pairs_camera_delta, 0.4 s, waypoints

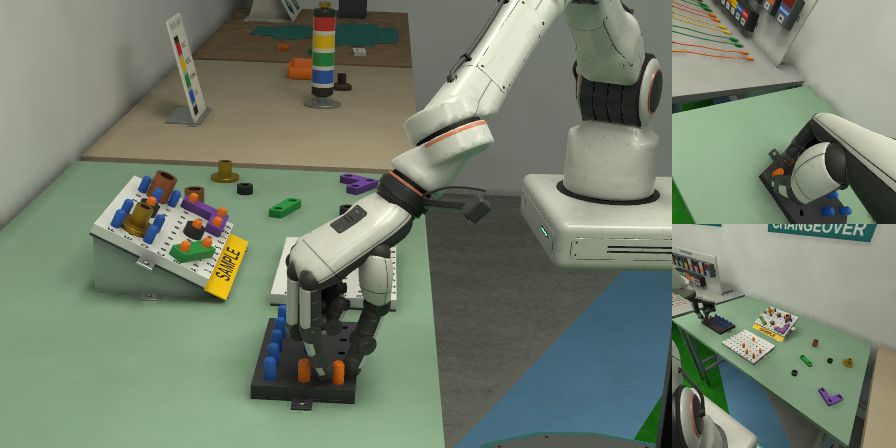R 2 158 1291, -3 95 31, -95 8 -32, 1, tips 21 50 177, 23 82 179, 8 62 105, -14 57 94, -30 55 85. Camera 591, 3 -95 -31

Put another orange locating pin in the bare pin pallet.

position x=+0 y=-13 z=-3 rotation rx=+0.0 ry=+0.1 rz=+0.0 grip=-1 thumb thumb_x=+1 thumb_y=+8 thumb_z=-3 index index_x=+1 index_y=-8 index_z=-3 middle middle_x=+1 middle_y=+0 middle_z=-6 ring ring_x=+0 ring_y=+0 ring_z=-5 little little_x=+1 little_y=+1 little_z=-4
